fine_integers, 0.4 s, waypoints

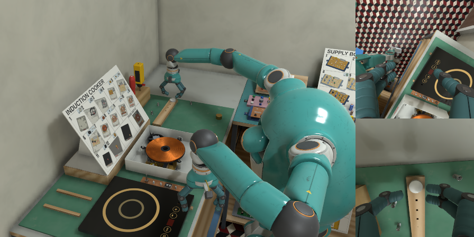R 501 -610 48, 1 0 -100, -97 26 -1, 40, tips 0 -30 129, 12 28 130, -12 28 131. L 341 292 198, -1 0 -100, 98 18 -1, 78, tips 0 48 146, 12 -47 147, -12 -47 147. Base. Camera 366 1004 976, 5 -83 -55, -100 -7 1
50053,-61047,4772,-19056,24918,-117,4029,0,-2958,12945,1152,2793,13025,-1151,2769,13064,34069,29224,19799,-20024,-24093,159,7811,0,4844,14550,1151,-4693,14663,-1152,-4660,14664,0,0,0

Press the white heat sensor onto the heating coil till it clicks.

50031,-61075,2427,-19064,24917,-123,4033,0,-2958,12959,1151,2832,13013,-1151,2791,13055,34063,29172,19828,-19982,-24103,154,7816,0,4883,14551,1152,-4729,14663,-1151,-4783,14656,-2,-2,2
